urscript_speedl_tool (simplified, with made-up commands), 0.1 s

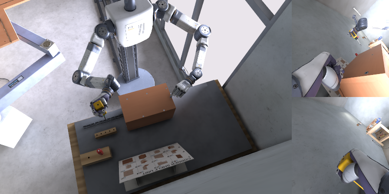R -227 940 339, 32 -10 -94, -94 -18 -30, 0, tips 24 50 100, 19 49 118, 6 30 85, -8 26 86, -22 38 100. L 170 1169 559, -58 62 -52, 39 78 49, 0, tips 21 -44 80, 18 -45 124, 6 -44 74, -10 -40 66, -23 -38 59. Base. Camera 1412, 0 90 43, 100 0 0

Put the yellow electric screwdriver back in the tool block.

right: speedl(in_tool([-0.052, 0.254, 0.091, -0.29, -0.01, -0.05]), a=5)
right: rq_move(255)
right: set_thumb([0.000, 0.000, 0.000])
right: set_index([0.000, 0.000, 0.000])
right: set_middle([0.000, 0.000, 0.000])
right: set_ring([0.000, 0.000, 0.000])
right: set_little([0.000, 0.000, 0.000])
left: speedl(in_tool([0.000, 0.000, 0.000, 0.00, 0.00, 0.00]), a=5)
left: rq_move(255)
left: set_thumb([0.000, 0.000, 0.000])
left: set_index([0.000, 0.000, 0.000])
left: set_middle([0.000, 0.000, 0.000])
left: set_ring([0.000, 0.000, 0.000])
left: set_little([0.000, 0.000, 0.000])
set_base([0.000, 0.000, 0.00])
